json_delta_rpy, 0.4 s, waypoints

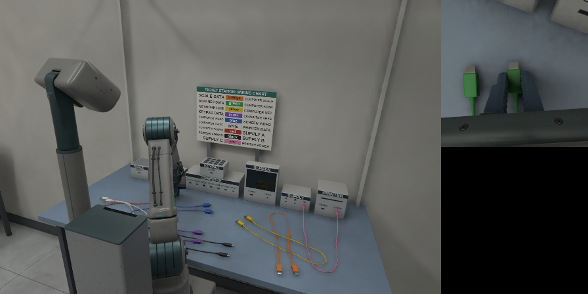R 570 245 16, 44 22 -87, 44 -90 0, 16. Base. Camera -502 -355 701, 89 30 -33, 33 -94 3

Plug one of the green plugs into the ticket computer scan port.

{"arm": {"position": {"x": -9.9, "y": -20.5, "z": 144.9}, "rotation": {"roll": -0.6, "pitch": 1.0, "yaw": -8.8}, "grip": 0.00}, "base": {"forward": -0.1, "left": 0.0, "turn_left": 0.0}}
